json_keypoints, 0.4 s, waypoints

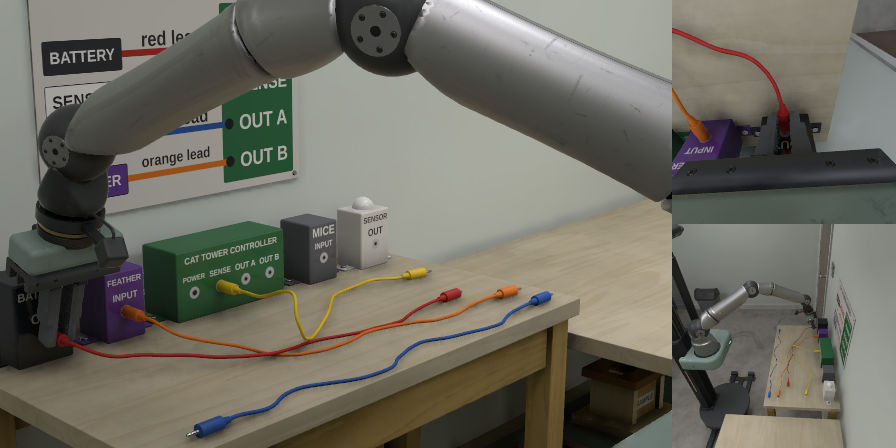R 726 274 43, 29 0 -96, -1 100 0, 12. Base. Camera -251 847 419, 68 -70 -23, -72 -70 0
{"arm": {"points": [690.8, 274.3, 158.0, 726.0, 257.8, 43.3, 725.8, 290.2, 43.2]}, "base": [0.0, 0.0, 0.000]}

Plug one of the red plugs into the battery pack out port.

{"arm": {"points": [699.9, 274.7, 157.9, 735.7, 264.3, 43.3, 735.5, 284.6, 43.3]}, "base": [0.0, -0.1, 0.000]}
